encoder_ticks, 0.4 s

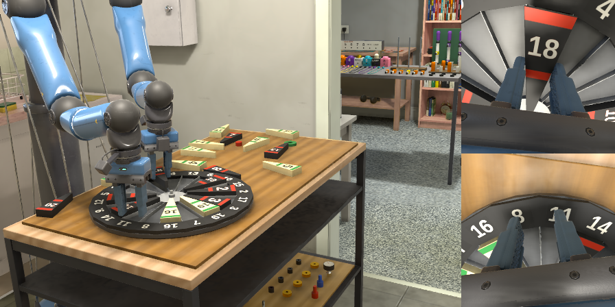R joints 22 33 71 0 -104 -129, 589 -419 72, 1 0 -100, -96 -29 -1, 39. L joints -43 36 65 3 -105 7, 476 -167 68, -8 0 -100, 59 80 -5, 32. Torso joints 750. Base. Camera 1435 -1347 569, -50 82 -29, 86 51 -5
2296,2428,2859,2049,861,584,39,1562,2462,2789,2086,856,2127,32,750,0,0,2048

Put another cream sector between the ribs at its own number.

2296,2427,2860,2049,861,584,39,1562,2458,2758,2085,891,2124,26,750,0,0,2048
